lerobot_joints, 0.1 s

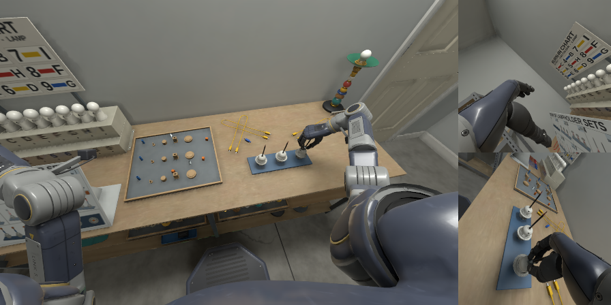R joints 53 59 -35 33 65 -94 -102, 505 -470 101, 0 0 -100, 39 92 0, 6, tips 15 36 124, 24 57 125, 6 57 125, -10 40 66, -22 39 60. L joints 82 28 -72 134 -39 -82 33, 398 457 393, 34 71 -62, -45 -46 -77, 96, tips 15 12 123, 21 -106 124, 4 -106 125, -13 -107 122, -28 -104 102. Torso joints 609. Base. Head -11 54. Camera 105 -15 711, 58 -12 -81, -20 -98 0
{"right_j1.pos": 53.1, "right_j2.pos": 58.6, "right_j3.pos": -34.6, "right_j4.pos": 32.7, "right_j5.pos": 65.5, "right_j6.pos": -94.2, "right_j7.pos": -101.7, "right_grip.pos": 6, "right_thumb_x.pos": 15.3, "right_thumb_y.pos": 35.7, "right_thumb_z.pos": 123.9, "right_index_x.pos": 23.8, "right_index_y.pos": 56.6, "right_index_z.pos": 125.2, "right_middle_x.pos": 6.4, "right_middle_y.pos": 56.6, "right_middle_z.pos": 125.1, "right_ring_x.pos": -10.0, "right_ring_y.pos": 40.5, "right_ring_z.pos": 66.3, "right_little_x.pos": -21.5, "right_little_y.pos": 39.4, "right_little_z.pos": 59.6, "left_j1.pos": 81.7, "left_j2.pos": 27.8, "left_j3.pos": -72.4, "left_j4.pos": 134.4, "left_j5.pos": -39.2, "left_j6.pos": -82.3, "left_j7.pos": 33.4, "left_grip.pos": 100, "left_thumb_x.pos": 15.0, "left_thumb_y.pos": 12.0, "left_thumb_z.pos": 123.1, "left_index_x.pos": 21.1, "left_index_y.pos": -105.7, "left_index_z.pos": 124.2, "left_middle_x.pos": 4.0, "left_middle_y.pos": -106.2, "left_middle_z.pos": 125.3, "left_ring_x.pos": -12.5, "left_ring_y.pos": -106.9, "left_ring_z.pos": 121.5, "left_little_x.pos": -28.1, "left_little_y.pos": -104.4, "left_little_z.pos": 102.2, "t1.pos": 608.6, "forward.pos": 0.0, "left.pos": 0.0, "turn_left.pos": 0.0, "pan.pos": -11.3, "tilt.pos": 53.6}

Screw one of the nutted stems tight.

{"right_j1.pos": 57.3, "right_j2.pos": 53.4, "right_j3.pos": -35.5, "right_j4.pos": 42.9, "right_j5.pos": 65.1, "right_j6.pos": -89.9, "right_j7.pos": -89.5, "right_grip.pos": 1, "right_thumb_x.pos": 15.2, "right_thumb_y.pos": 36.9, "right_thumb_z.pos": 123.9, "right_index_x.pos": 23.8, "right_index_y.pos": 52.0, "right_index_z.pos": 125.2, "right_middle_x.pos": 6.4, "right_middle_y.pos": 54.6, "right_middle_z.pos": 125.1, "right_ring_x.pos": -10.0, "right_ring_y.pos": 40.5, "right_ring_z.pos": 66.3, "right_little_x.pos": -20.8, "right_little_y.pos": 39.4, "right_little_z.pos": 59.1, "left_j1.pos": 82.1, "left_j2.pos": 27.4, "left_j3.pos": -72.8, "left_j4.pos": 134.4, "left_j5.pos": -39.4, "left_j6.pos": -81.9, "left_j7.pos": 33.4, "left_grip.pos": 100, "left_thumb_x.pos": 15.0, "left_thumb_y.pos": 12.0, "left_thumb_z.pos": 123.1, "left_index_x.pos": 21.1, "left_index_y.pos": -105.7, "left_index_z.pos": 124.2, "left_middle_x.pos": 4.0, "left_middle_y.pos": -106.2, "left_middle_z.pos": 125.3, "left_ring_x.pos": -12.5, "left_ring_y.pos": -106.9, "left_ring_z.pos": 121.5, "left_little_x.pos": -28.1, "left_little_y.pos": -104.4, "left_little_z.pos": 102.2, "t1.pos": 609.7, "forward.pos": 0.0, "left.pos": -0.1, "turn_left.pos": 0.0, "pan.pos": -11.3, "tilt.pos": 53.6}
